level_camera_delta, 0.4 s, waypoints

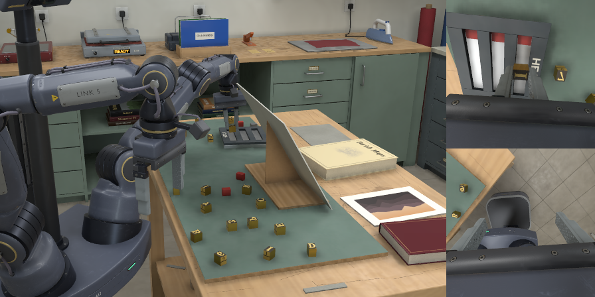R -113 460 963, 0 100 0, -43 0 -90, 110. L 32 651 1943, 8 100 1, -99 8 -12, 23. Base. Camera 1587, 0 36 93, 100 0 0

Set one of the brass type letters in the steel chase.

R500500499500500500500 L500517500501501500477 B500500499
